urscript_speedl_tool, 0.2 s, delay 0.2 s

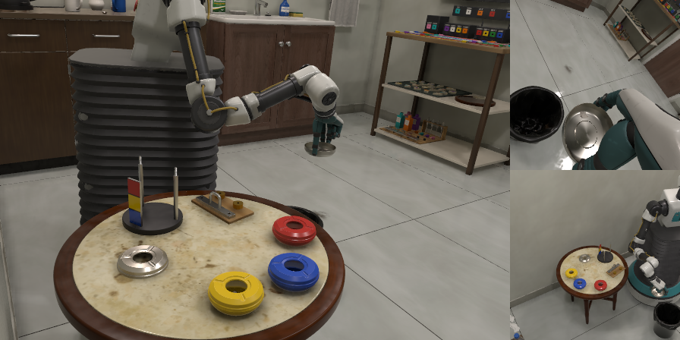R 231 438 1292, 0 100 1, 42 -1 91, 91, tips 16 -5 124, 24 102 126, 6 100 126, -10 43 56, -22 42 51. Base. Camera 1030, 2 38 93, 100 -6 0

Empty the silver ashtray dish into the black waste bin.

speedl(in_tool([0.000, 0.000, 0.000, 0.00, 0.00, 0.00]), a=5)
rq_move(54)
set_thumb([0.000, 0.000, 0.000])
set_index([0.000, 0.000, 0.000])
set_middle([0.000, 0.000, 0.000])
set_ring([0.000, 0.000, 0.000])
set_little([0.000, 0.000, 0.000])
set_base([0.000, 0.000, -0.49])
